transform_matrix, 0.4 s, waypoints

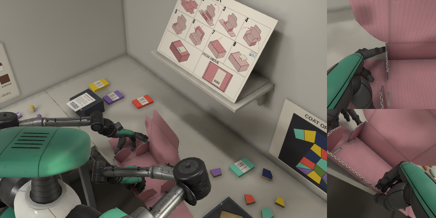R 385 16 845, 7 -3 -100, 94 -34 8, 8, tips 15 35 125, 21 56 126, 4 59 125, -12 58 122, -28 61 109. L 523 125 824, -18 -45 -87, -98 10 15, 96, tips -12 26 110, 58 -118 111, 4 -153 102, -11 -69 117, -38 -123 85. Base. Camera -201 -534 1972, 60 42 -68, 57 -82 0
right matrix: 0.342 0.937 0.074 0.385 0.940 -0.342 -0.026 0.016 0.001 0.079 -0.997 0.845; gripper: 0.008; thumb: 0.015 0.035 0.125; index: 0.021 0.056 0.126; middle: 0.004 0.059 0.125; ring: -0.012 0.058 0.122; little: -0.028 0.061 0.109
left matrix: -0.014 -0.983 -0.182 0.523 -0.885 0.097 -0.455 0.125 0.465 0.155 -0.872 0.824; gripper: 0.096; thumb: -0.012 0.026 0.110; index: 0.058 -0.118 0.111; middle: 0.004 -0.153 0.102; ring: -0.011 -0.069 0.117; little: -0.038 -0.123 0.085
base: 0.000 0.000 0.000

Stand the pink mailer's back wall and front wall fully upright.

right matrix: 0.343 0.937 0.064 0.387 0.939 -0.342 -0.018 0.016 0.005 0.066 -0.998 0.845; gripper: 0.000; thumb: 0.015 0.038 0.125; index: 0.021 0.052 0.126; middle: 0.004 0.053 0.125; ring: -0.012 0.051 0.122; little: -0.028 0.052 0.109
left matrix: -0.013 -0.980 -0.198 0.523 -0.885 0.103 -0.454 0.126 0.465 0.169 -0.869 0.815; thumb: -0.013 0.026 0.110; index: 0.059 -0.117 0.112; ring: -0.013 -0.076 0.121
